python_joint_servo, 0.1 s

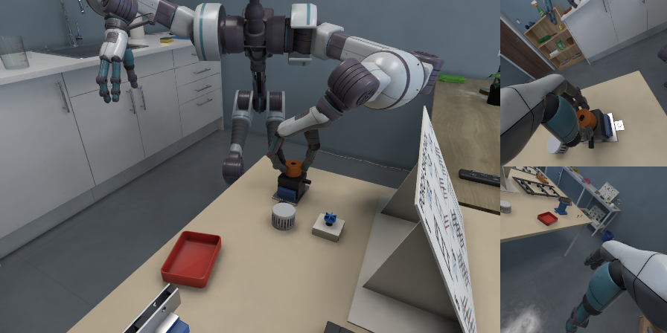R joints 37 115 4 133 82 -51 56, 593 -359 983, 0 0 -100, 100 0 0, 119, tips 21 -14 152, 30 130 154, 6 130 155. L joints 114 48 -75 92 111 -74 -54, 760 163 844, 0 2 -100, 7 100 2, 34, tips 21 -31 153, 34 -85 155, 9 -85 154. Torso joints 278. Base. Camera 1468 124 1240, -86 -9 -50, -11 99 0
right.servo_j([0.652, 2.014, 0.076, 2.328, 1.429, -0.896, 0.969])
right.gripper.move(0.119)
right.move_thumb(0.021, -0.014, 0.152)
right.move_index(0.030, 0.130, 0.154)
right.move_middle(0.006, 0.130, 0.155)
left.servo_j([1.994, 0.835, -1.301, 1.602, 1.933, -1.298, -0.945])
left.gripper.move(0.034)
left.move_thumb(0.021, -0.031, 0.153)
left.move_index(0.034, -0.085, 0.155)
left.move_middle(0.009, -0.085, 0.154)
torso.move(0.278)
base.move(0.000, 0.000, 0.000)

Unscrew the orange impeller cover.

right.servo_j([0.645, 2.017, 0.080, 2.327, 1.428, -0.895, 0.972])
left.servo_j([2.019, 0.927, -1.360, 1.747, 1.761, -1.069, -0.514])
left.gripper.move(0.019)
left.move_thumb(0.025, -0.062, 0.143)
left.move_index(0.032, -0.069, 0.150)
left.move_middle(0.008, -0.070, 0.149)
